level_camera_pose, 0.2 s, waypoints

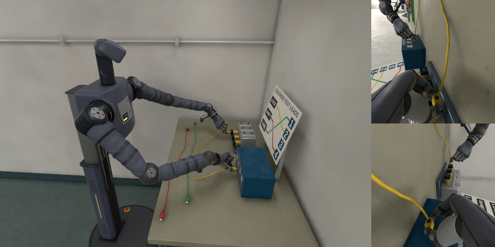R 259 800 993, 76 65 -6, 9 0 100, 6, tips 16 32 124, 16 61 125, 7 45 62, -10 43 56, -22 41 51. L 294 801 1410, 76 65 -7, 9 0 100, 6, tips 15 -32 124, 15 -61 125, 7 -45 63, -11 -42 56, -22 -41 51. Base. Camera 856, 0 46 89, 100 0 0
R565700498576565494509500600006t500500500i500500500m500500500r500500500l500500500 L574700603576565493509500600006t500500500i500500500m500500500r500500500l500500500 B500500500

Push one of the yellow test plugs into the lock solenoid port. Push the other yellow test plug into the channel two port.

R566700498576565493509500600000t502517494i503483494l500500501 L575700602576565493509500600000t502482494i503517494l501500501
